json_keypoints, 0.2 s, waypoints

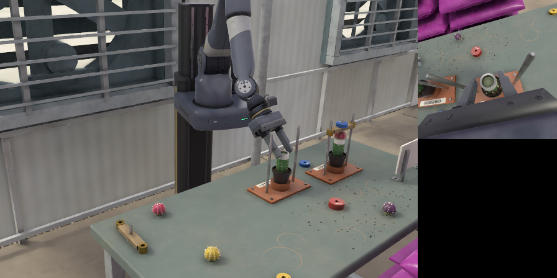R 568 28 128, 65 28 -71, 40 -92 0, 46. Camera 1603 -618 646, -86 34 -38, 36 93 3
{"arm": {"points": [490.2, -5.6, 213.0, 555.1, 58.1, 128.0, 581.3, -2.4, 128.3]}}

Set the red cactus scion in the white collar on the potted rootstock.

{"arm": {"points": [469.9, -16.3, 218.2, 534.9, 47.4, 133.3, 561.1, -13.1, 133.5]}}
